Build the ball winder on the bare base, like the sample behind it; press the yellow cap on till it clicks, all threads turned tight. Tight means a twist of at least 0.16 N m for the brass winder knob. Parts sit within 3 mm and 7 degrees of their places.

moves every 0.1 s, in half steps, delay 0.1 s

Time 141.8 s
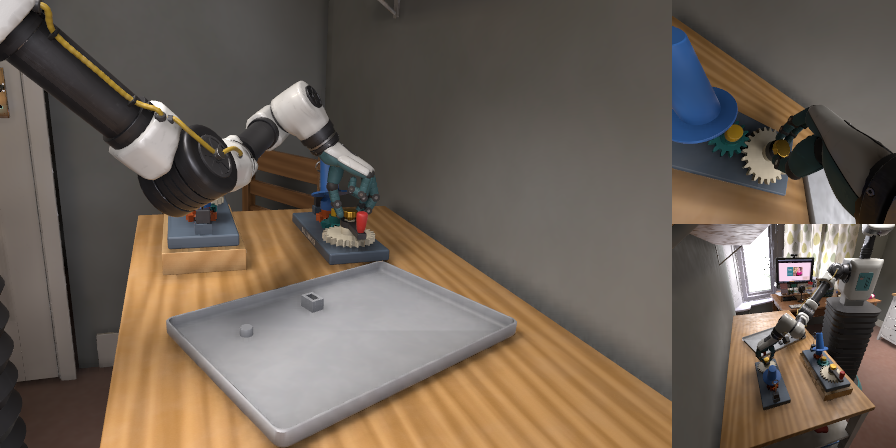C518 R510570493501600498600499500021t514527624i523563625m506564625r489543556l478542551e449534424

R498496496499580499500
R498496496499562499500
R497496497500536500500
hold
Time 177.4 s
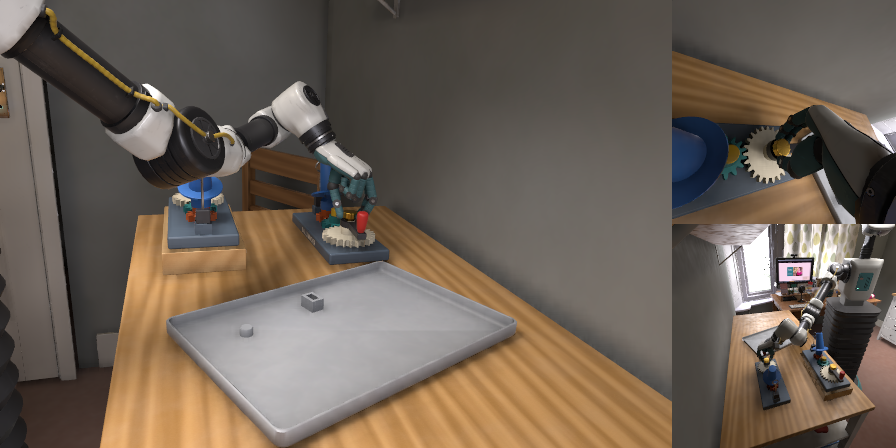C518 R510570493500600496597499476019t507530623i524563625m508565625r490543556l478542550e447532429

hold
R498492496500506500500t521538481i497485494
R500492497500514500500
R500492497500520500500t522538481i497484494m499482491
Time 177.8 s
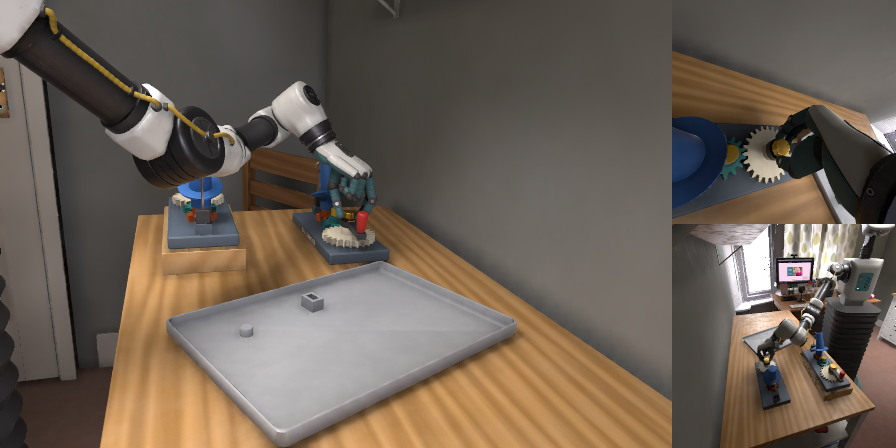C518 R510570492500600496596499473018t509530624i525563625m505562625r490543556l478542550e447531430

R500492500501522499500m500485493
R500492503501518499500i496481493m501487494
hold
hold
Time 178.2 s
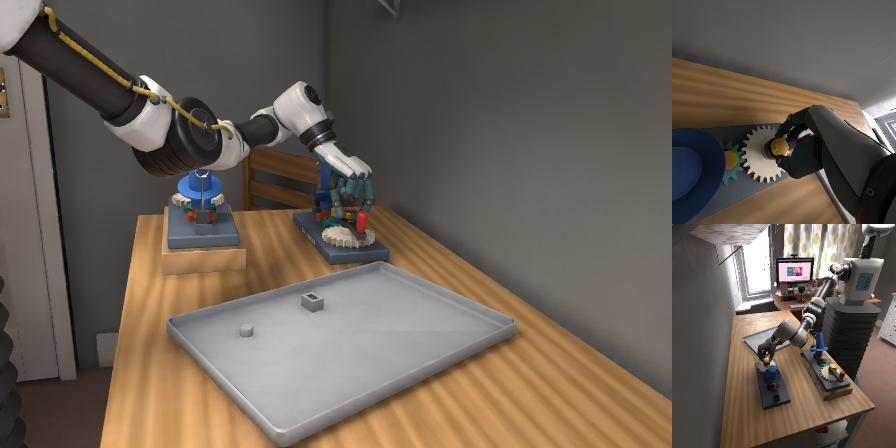C518 R510570492500600496593498463017t509531624i526564625m505561624r490543556l478542550e445529433

Rt519537483
Rt511518494i497491497m500494497
Rt500499500i500501500m499500500
Rt501498500i500503500m500502500
R499492501501502501500t502497500i500505500m500504500
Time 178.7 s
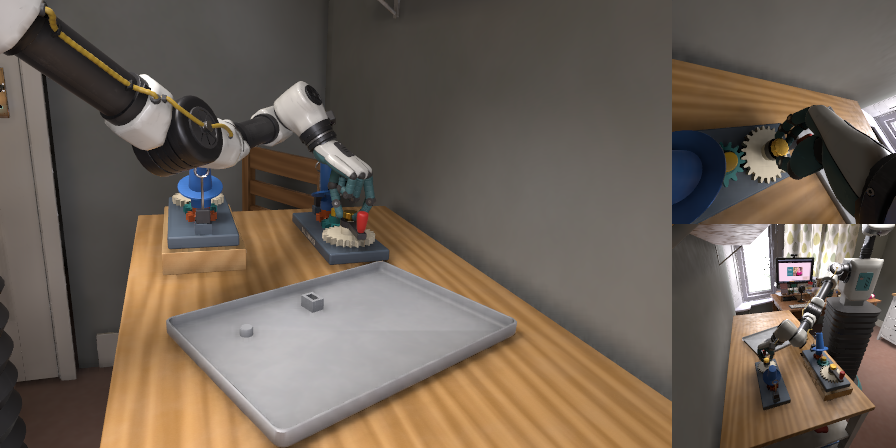C518 R510570492500600496593498463022t507527624i526565625m505563625r490543556l478542550e445528433

R497494500t505490500i500511500m501512500r500499502l500498502
Rt507481500i499516501m501521500r500499504l500499503
Rt506484500i498512500m501516500r500497505l501498506
Rt503493500i498506500m500507500r500499506l500500504
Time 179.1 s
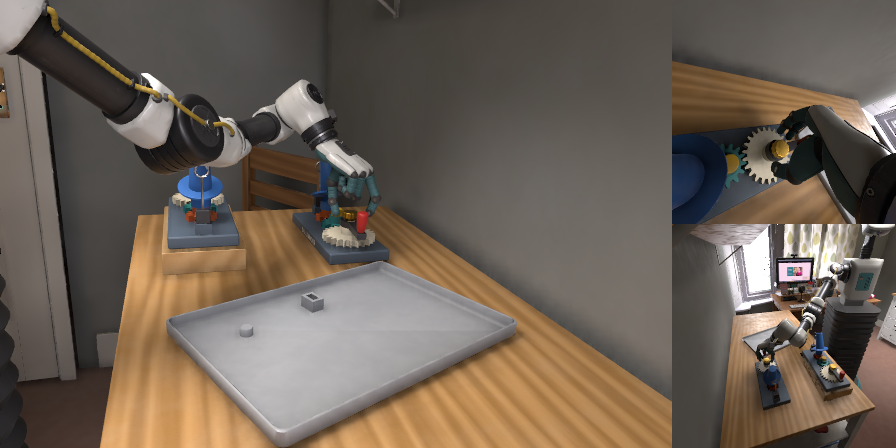C518 R510570493500600497593499462056t514511624i525580626m506582625r490541560l478540554e446528434

Rt501501500r500500504l500500502
Rm500499500r500501503l500500502
Rr500500502
R499494499r500500502
R499486499l500500501
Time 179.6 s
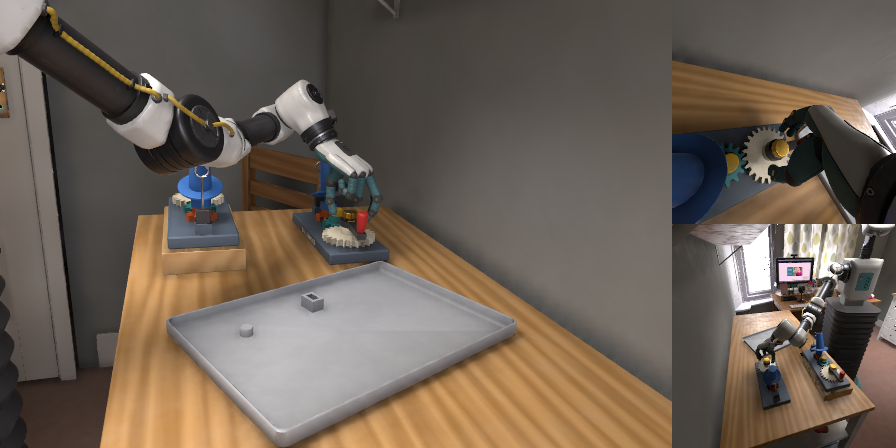C518 R510570493500600497593499462056t515512624i524582625m506582625r490541565l478540558e446528434

R497472497r500500501
R497448497501500499500
R497420497l501499501
R497398497503500500500
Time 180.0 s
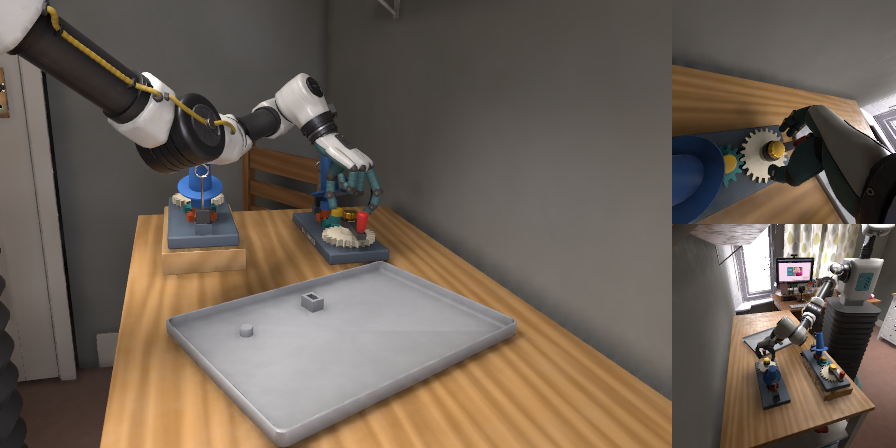C518 R510563493500600497593499462056t515512624i524582625m506582625r490541566l478540558e447527434

R498388496503500500500
R498398496503500500500
R497416497503500500500
R499438499
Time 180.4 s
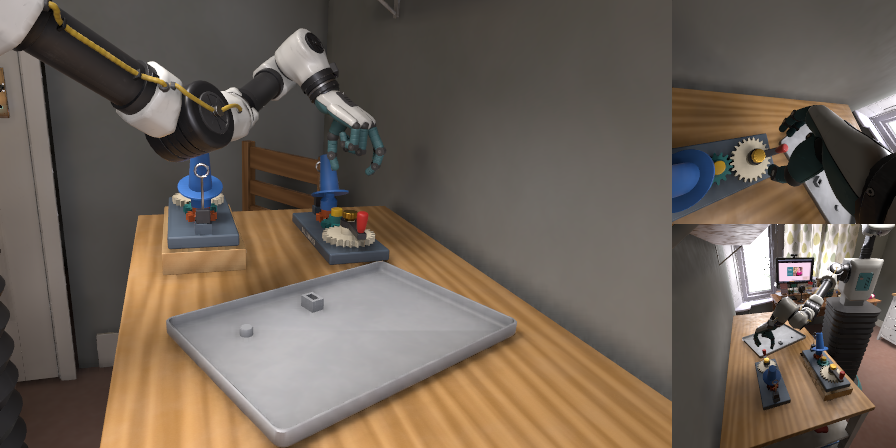C518 R510543493500600499593499462056t515512624i524582625m506582625r490541566l479539559e450522436

R499458499
R497476497
hold
hold
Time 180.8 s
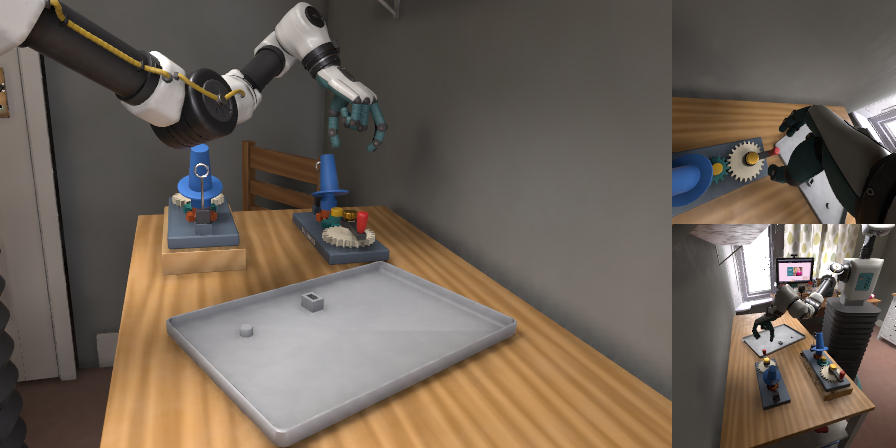C518 R510536493500600499593500462056t515512624i524582625m506582625r490541566l479539559e450519437

hold
hold
hold
R499498499
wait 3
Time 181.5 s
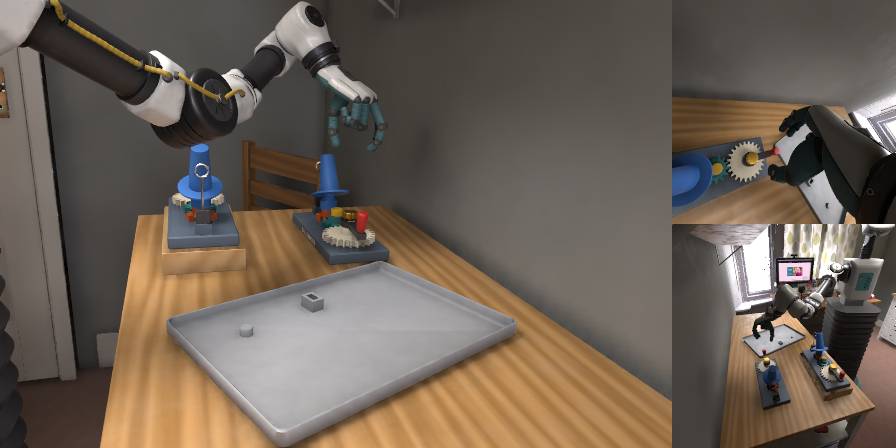C518 R510537493500600499593500462056t515512624i524582625m506582625r490541566l479539559e450519437

hold
hold
hold
hold
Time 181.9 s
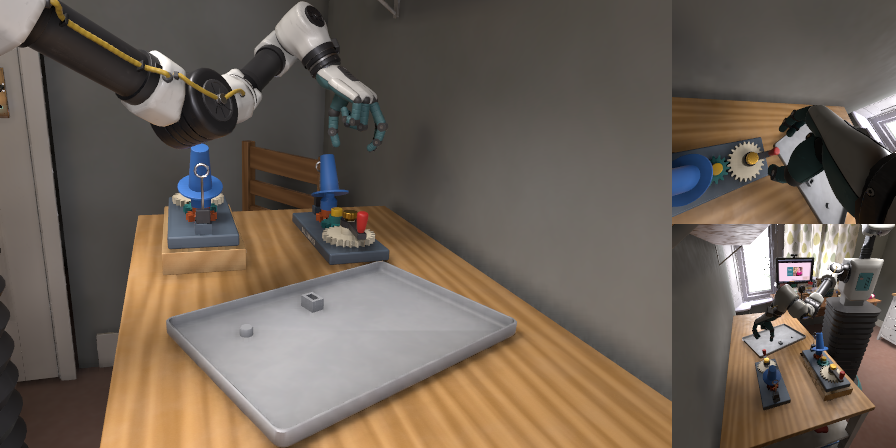C518 R510537493500600499593500462056t515512624i524582625m506582625r490541566l479539559e450519437

hold
hold
hold
hold
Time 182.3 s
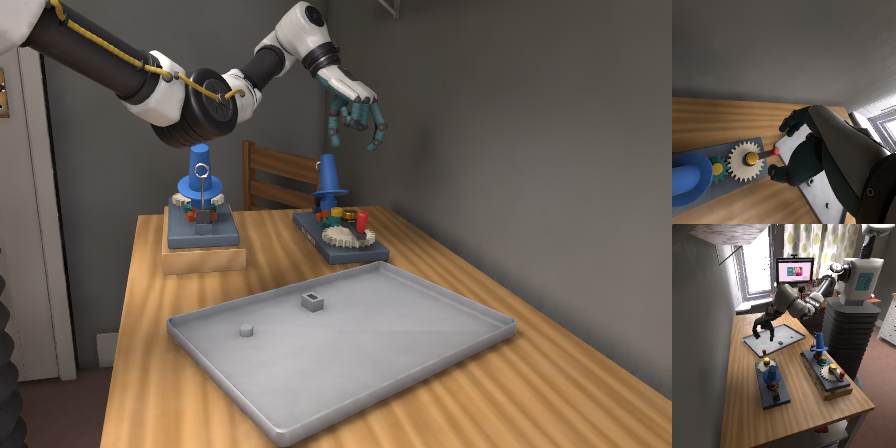C518 R510537493500600499593500462056t515512624i524582625m506582625r490541566l479539559e450519437

done
